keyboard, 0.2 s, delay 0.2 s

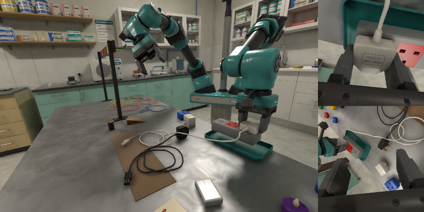R -27 2 561, 31 77 -56, -84 50 22, 75. L 291 209 425, -1 100 0, -57 0 82, 49. Camera 292, -2 29 96, 100 6 0

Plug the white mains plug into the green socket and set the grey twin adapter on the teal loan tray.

L> f12 x9
